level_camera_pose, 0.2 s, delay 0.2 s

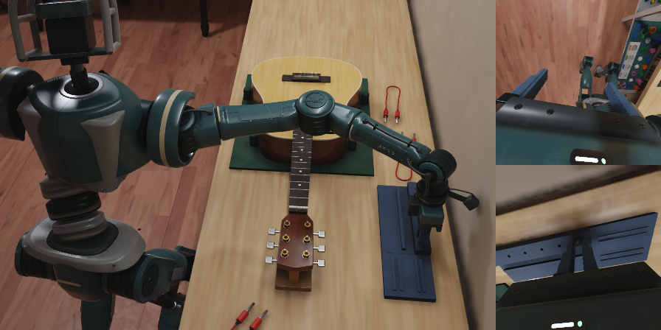R 375 1072 1000, 0 100 -1, -11 0 -99, 15. L -590 775 1560, 0 100 0, 96 0 -28, 110. Base. Camera 1119, -2 65 76, 100 2 0
R594768500500600499489500401015 L352694640500600500596500472110 B500500500

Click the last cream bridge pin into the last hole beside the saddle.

R594769500
